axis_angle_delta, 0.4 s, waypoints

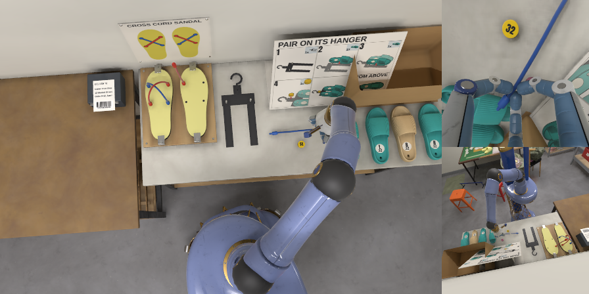R 386 -419 813, 0 0 -100, 94 -34 0, 6, tips 0 -13 132, 9 6 132, -8 5 132. Base. Camera 230 20 2160, 16 -6 -98, -37 -93 -1

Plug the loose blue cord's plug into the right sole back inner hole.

position: 0.0 0.1 1.2; rotation: 0.84 0.51 0.17 0.3; gripper: 0.0; thumb: 0.0 0.4 -0.2; index: -0.4 -0.3 -0.3; middle: 0.4 -0.3 -0.2
base: 0.0 0.0 0.0
